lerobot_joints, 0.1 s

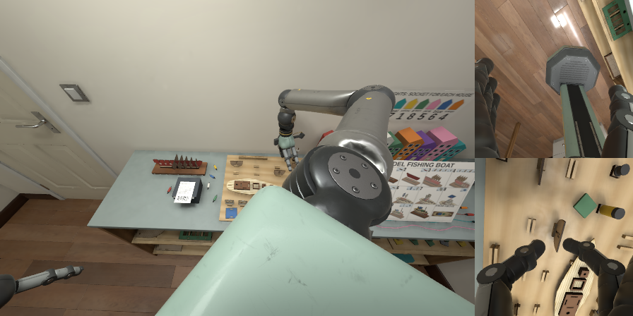R joints 100 95 -121 86 -81 0 -64, 260 -653 134, -21 2 -98, -80 58 18, 20, tips 0 -19 145, 23 100 131, 0 18 147, -23 102 129. L joints 125 45 -122 127 -71 15 -103, 431 222 304, 0 0 -100, 0 -100 0, 126, tips 0 76 145, 23 -74 147, 0 -74 147, -23 -74 147. Torso joints 841. Base. Head -51 49. Camera 103 -63 765, 41 -51 -75, -78 -63 0
{"right_j1.pos": 100.0, "right_j2.pos": 95.2, "right_j3.pos": -120.9, "right_j4.pos": 85.6, "right_j5.pos": -80.9, "right_j6.pos": -0.2, "right_j7.pos": -63.8, "right_grip.pos": 16, "right_thumb_x.pos": 0.0, "right_thumb_y.pos": -19.3, "right_thumb_z.pos": 144.8, "right_index_x.pos": 23.0, "right_index_y.pos": 100.3, "right_index_z.pos": 131.3, "right_middle_x.pos": 0.0, "right_middle_y.pos": 18.2, "right_middle_z.pos": 146.7, "right_ring_x.pos": -23.0, "right_ring_y.pos": 102.3, "right_ring_z.pos": 129.3, "left_j1.pos": 124.7, "left_j2.pos": 45.4, "left_j3.pos": -122.2, "left_j4.pos": 126.5, "left_j5.pos": -70.9, "left_j6.pos": 15.3, "left_j7.pos": -103.0, "left_grip.pos": 100, "left_thumb_x.pos": 0.0, "left_thumb_y.pos": 75.7, "left_thumb_z.pos": 144.9, "left_index_x.pos": 23.0, "left_index_y.pos": -74.0, "left_index_z.pos": 146.5, "left_middle_x.pos": 0.0, "left_middle_y.pos": -74.0, "left_middle_z.pos": 146.5, "left_ring_x.pos": -23.0, "left_ring_y.pos": -74.0, "left_ring_z.pos": 146.5, "t1.pos": 841.4, "forward.pos": 0.0, "left.pos": 0.0, "turn_left.pos": 0.0, "pan.pos": -50.9, "tilt.pos": 48.7}

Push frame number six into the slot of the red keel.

{"right_j1.pos": 91.6, "right_j2.pos": 97.8, "right_j3.pos": -115.7, "right_j4.pos": 80.1, "right_j5.pos": -78.0, "right_j6.pos": 2.2, "right_j7.pos": -64.3, "right_grip.pos": 16, "right_thumb_x.pos": 0.0, "right_thumb_y.pos": -19.5, "right_thumb_z.pos": 144.8, "right_index_x.pos": 23.0, "right_index_y.pos": 102.9, "right_index_z.pos": 128.8, "right_middle_x.pos": 0.0, "right_middle_y.pos": 18.3, "right_middle_z.pos": 146.6, "right_ring_x.pos": -23.0, "right_ring_y.pos": 103.2, "right_ring_z.pos": 129.2, "left_j1.pos": 124.5, "left_j2.pos": 45.3, "left_j3.pos": -122.3, "left_j4.pos": 126.4, "left_j5.pos": -70.8, "left_j6.pos": 15.1, "left_j7.pos": -103.1, "left_grip.pos": 100, "left_thumb_x.pos": 0.0, "left_thumb_y.pos": 75.7, "left_thumb_z.pos": 144.9, "left_index_x.pos": 23.0, "left_index_y.pos": -74.0, "left_index_z.pos": 146.5, "left_middle_x.pos": 0.0, "left_middle_y.pos": -74.0, "left_middle_z.pos": 146.5, "left_ring_x.pos": -23.0, "left_ring_y.pos": -74.0, "left_ring_z.pos": 146.5, "t1.pos": 843.0, "forward.pos": -0.1, "left.pos": -0.1, "turn_left.pos": 0.0, "pan.pos": -50.8, "tilt.pos": 48.7}
